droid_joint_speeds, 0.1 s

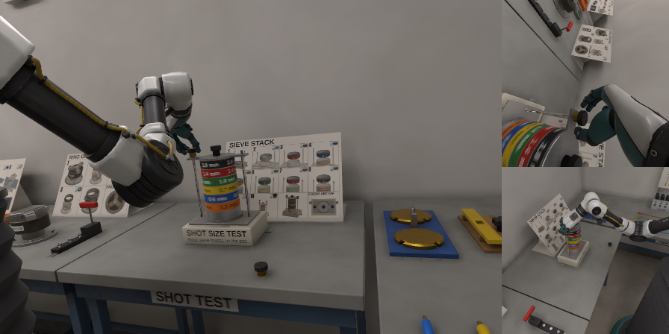R joints 27 32 104 37 -79 -49, 570 -391 277, 41 -39 -82, 69 73 -1, 40, tips 15 19 124, 24 75 126, 6 74 125, -10 41 65, -22 39 59. Torso joints 446. Base. Camera -421 -513 367, 98 -5 -17, -7 -99 -11

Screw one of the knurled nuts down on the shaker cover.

[0.31, 0.46, -0.65, 1.71, -0.20, -1.70, 0.58, 0.000, 0.000, 0.000, 0.000, 0.000, 0.000, 0.000, 0.000, 0.000, 0.000, 0.000, 0.000, 0.000, 0.000, 0.000, 0.000, 0.000, 0.000, 0.00]
